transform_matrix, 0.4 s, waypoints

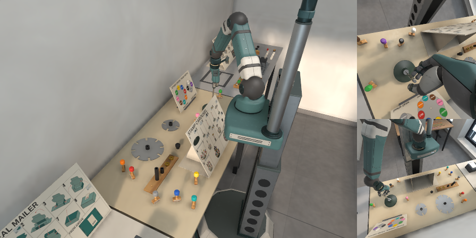R 314 -464 231, 20 -57 -80, -27 75 -60, 22, tips 15 28 124, 24 65 125, 6 66 125. Base. Camera 59 1140 1139, 24 -76 -61, -95 -31 1
matrix: -0.940 -0.272 0.204 0.314 -0.340 0.752 -0.565 -0.464 0.000 -0.601 -0.799 0.231; gripper: 0.022; thumb: 0.015 0.028 0.124; index: 0.024 0.065 0.125; middle: 0.006 0.066 0.125
base: 0.000 0.000 0.000

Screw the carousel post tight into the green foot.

matrix: -0.940 -0.272 0.205 0.314 -0.341 0.751 -0.566 -0.464 0.000 -0.601 -0.799 0.222; gripper: 0.010; thumb: 0.015 0.032 0.124; index: 0.024 0.056 0.126; middle: 0.006 0.058 0.125
